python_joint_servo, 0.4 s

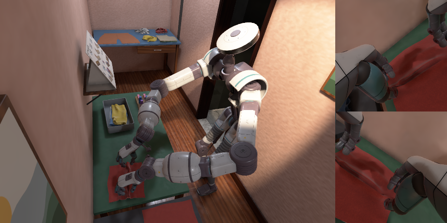R joints 88 2 -84 72 32 -75 74, 804 229 50, 1 1 -100, 100 1 1, 26, tips 22 35 153, 30 81 155, 6 82 154. L joints 98 58 -97 83 68 -37 27, 828 411 50, 0 0 -100, -99 16 0, 26, tips 21 -35 154, 30 -82 155, 6 -82 154. Torso joints 497. Base. Camera 861 1038 1110, -27 -74 -62, -96 29 7
right.servo_j([1.542, 0.039, -1.470, 1.254, 0.551, -1.303, 1.293])
right.gripper.move(0.026)
right.move_thumb(0.022, 0.035, 0.153)
right.move_index(0.030, 0.081, 0.155)
right.move_middle(0.006, 0.082, 0.154)
left.servo_j([1.707, 1.020, -1.693, 1.451, 1.190, -0.639, 0.476])
left.gripper.move(0.026)
left.move_thumb(0.021, -0.035, 0.154)
left.move_index(0.030, -0.082, 0.155)
left.move_middle(0.006, -0.082, 0.154)
torso.move(0.497)
base.move(0.000, 0.000, 0.000)

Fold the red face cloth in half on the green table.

right.servo_j([1.531, 0.061, -1.459, 1.343, 0.565, -1.369, 1.305])
right.move_thumb(0.022, 0.034, 0.153)
left.servo_j([1.709, 1.071, -1.688, 1.536, 1.180, -0.693, 0.500])
left.move_thumb(0.021, -0.034, 0.154)
left.move_middle(0.006, -0.081, 0.154)
